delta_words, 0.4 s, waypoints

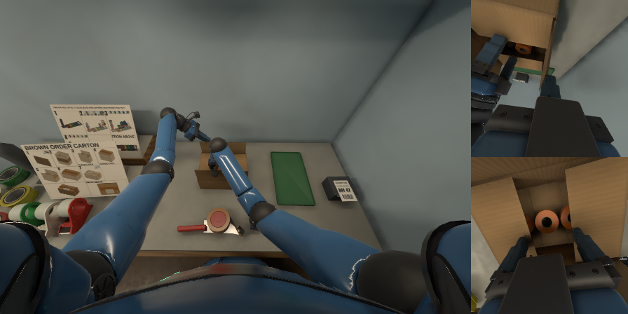R -72 703 470, 0 99 17, 100 0 -2, 94. L -152 615 597, 69 72 1, -2 0 100, 0. Base. Head 0 52. Camera 814, 0 79 61, 100 0 0

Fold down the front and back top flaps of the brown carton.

R down 2 tipaway 0 L left 2 down 27 near 43 tipaway 0 open 1 B500500500
